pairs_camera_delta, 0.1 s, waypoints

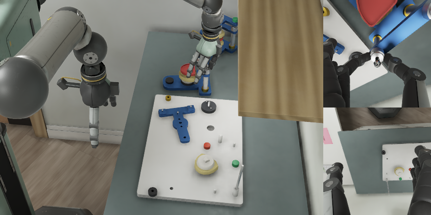R -161 34 1178, 0 72 70, 9 -69 72, 126, tips 0 -75 145, 23 74 147, 0 74 147, -23 74 147. L 174 -150 1725, -1 72 70, 73 -47 50, 19, tips 0 19 144, 23 -77 145, 0 -17 146, -23 -85 142. Base. Camera 1223, 0 -72 -70

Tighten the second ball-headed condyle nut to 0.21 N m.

R: position x=+0 y=+0 z=+1 rotation rx=+0.1 ry=+0.0 rz=+0.0 | L: position x=-1 y=+1 z=+0 rotation rx=+0.0 ry=+7.6 rz=+7.5 grip=-14 thumb thumb_x=+0 thumb_y=-24 thumb_z=-11 index index_x=+0 index_y=+0 index_z=+0 middle middle_x=+0 middle_y=+36 middle_z=-20 ring ring_x=+0 ring_y=+0 ring_z=+0 | base forward=+0 left=+0 turn_left=+0.0
